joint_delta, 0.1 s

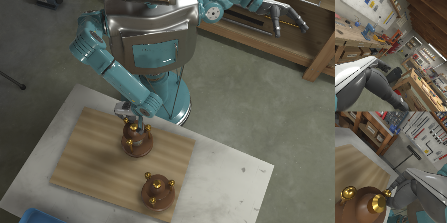R joints 142 4 -140 86 139 -97 173, 459 -164 168, -1 0 -100, -57 -82 1, 10, tips 14 28 124, 15 63 126, 7 45 63. L joints 38 132 20 134 -102 94 3, 382 423 500, 96 22 -15, 25 -94 23, 96, tips 15 12 123, 21 -106 124, 4 -106 125. Torso joints 251. Camera 1025 -99 1437, -41 7 -91, 16 99 0

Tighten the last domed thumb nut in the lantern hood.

R499512520518462499479502t500498500i500500500m500500500 L499501501498501500499500 T499
